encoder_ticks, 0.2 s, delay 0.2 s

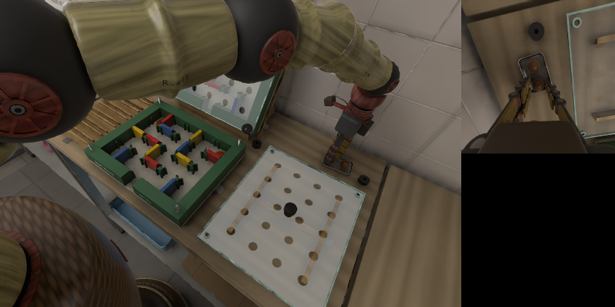R joints 16 67 16 36 0 61 75, 820 -225 893, 0 0 -100, -100 3 0, 35. Torso joints 332. Base. Camera 220 -294 1453, 51 41 -76, 67 -74 5
2231,2811,2225,2458,2051,2744,2904,35,332,0,0,2048

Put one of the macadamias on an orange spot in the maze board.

2230,2816,2223,2455,2048,2748,2906,25,331,0,0,2048
